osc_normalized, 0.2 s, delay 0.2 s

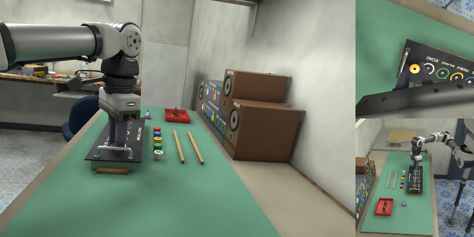R 593 -149 66, -1 -1 -100, -38 92 0, 25. Base. Camera 579 -616 272, 29 92 -27, 95 -27 12

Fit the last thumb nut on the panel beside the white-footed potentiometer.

[0.003, 0.008, 0.006, -0.013, -0.005, -0.646, 1.00, 0.000, 0.000, 0.000]
